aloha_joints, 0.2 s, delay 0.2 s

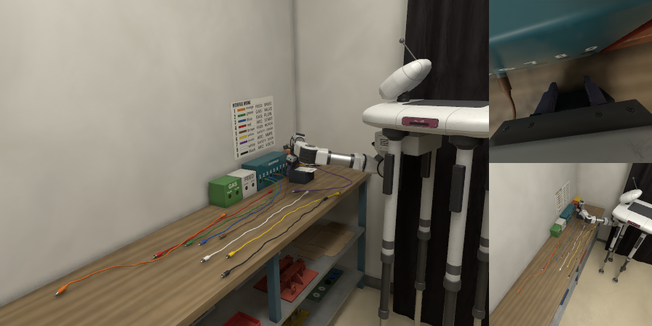R joints -50 100 89 93 95 81 -61, 848 44 44, 30 8 -95, 28 -96 1, 50. Torso joints 558. Base. Camera -655 1452 668, 79 -56 -26, -59 -80 -7
[-0.871, 1.742, 1.559, 1.624, 1.664, 1.408, -1.057, 0.45, 0.558, 0.000, 0.000, 0.000]

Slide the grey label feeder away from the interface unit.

[-0.890, 1.745, 1.556, 1.669, 1.664, 1.410, -1.082, 0.45, 0.558, 0.000, 0.000, 0.000]
